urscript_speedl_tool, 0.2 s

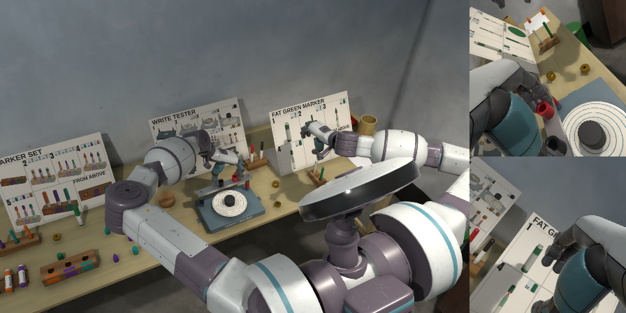R 321 1070 1262, -9 89 44, -39 -44 81, 56, tips 22 20 153, 33 96 155, 9 96 155. L -21 1169 1148, 0 100 -1, -89 0 -45, 77, tips 22 -9 153, 34 -108 155, 9 -105 154. Base. Camera 1309, 1 67 74, 100 -1 0

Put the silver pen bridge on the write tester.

speedl(in_tool([0.000, 0.000, 0.000, 0.00, 0.00, 0.00]), a=5) # right
rq_move(135) # right
set_thumb([0.000, 0.000, 0.000]) # right
set_index([0.000, 0.000, 0.000]) # right
set_middle([0.000, 0.000, 0.000]) # right
speedl(in_tool([0.001, 0.000, 0.021, 0.00, 0.00, 0.00]), a=5) # left
rq_move(121) # left
set_thumb([0.000, 0.000, 0.000]) # left
set_index([0.000, 0.000, 0.000]) # left
set_middle([0.000, 0.000, 0.000]) # left
set_base([0.000, 0.000, 0.00])
